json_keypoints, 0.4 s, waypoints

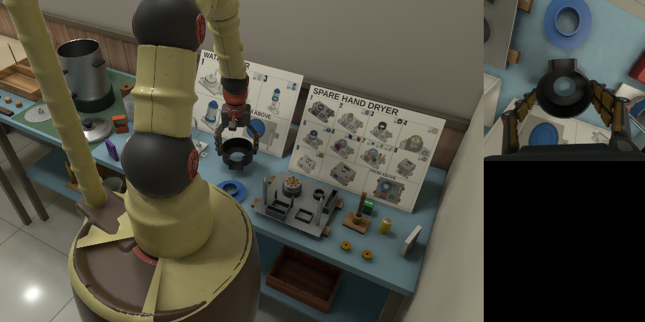R 516 275 70, 1 0 -100, -61 80 0, 107. Base. Camera -252 -452 969, 55 50 -67, 66 -75 -2
{"arm": {"points": [515.3, 274.8, 190.0, 554.8, 224.9, 70.1, 477.9, 325.9, 69.9]}, "base": [0.0, 0.0, 0.000]}

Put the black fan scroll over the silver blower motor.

{"arm": {"points": [517.4, 144.3, 263.5, 540.5, 90.5, 143.6, 495.0, 198.2, 143.5]}}
